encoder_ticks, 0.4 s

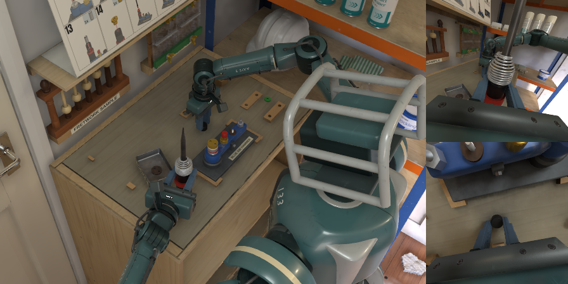R joints 95 37 -112 77 -81 73 -143, 545 -243 913, -1 0 -100, -1 100 0, 25. L joints 81 66 -100 133 44 6 31, 386 44 1088, 32 -94 -9, -95 -32 0, 35. Torso joints 418. Base. Camera -99 639 2101, 37 -54 -76, -80 -60 4
3133,2472,770,2923,1130,2878,420,25,2972,2802,914,3556,2546,2118,2400,35,418,0,0,2048

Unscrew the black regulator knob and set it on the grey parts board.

3133,2472,770,2924,1130,2878,420,39,2971,2804,917,3558,2547,2118,2399,26,418,0,0,2048
